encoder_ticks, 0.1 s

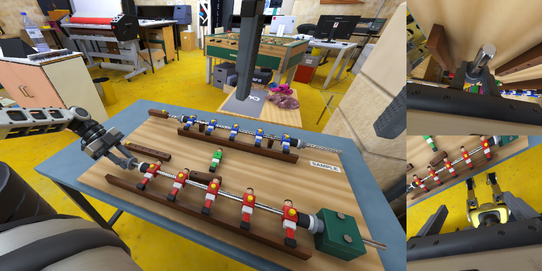R joints 139 8 -88 91 -41 97 -94, 277 39 417, 0 0 -100, 0 -100 0, 110. L joints 87 101 -115 85 139 -73 67, 281 471 63, 15 -68 -72, 98 22 0, 28. Torso joints 400. Base. Head 33 39. Camera 112 47 484, 66 42 -63, 54 -84 0
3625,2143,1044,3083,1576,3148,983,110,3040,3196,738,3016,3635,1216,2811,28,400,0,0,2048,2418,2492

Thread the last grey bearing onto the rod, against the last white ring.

3625,2146,1044,3085,1576,3148,983,110,3033,3198,743,3076,3631,1253,2845,0,400,0,0,2048,2419,2491
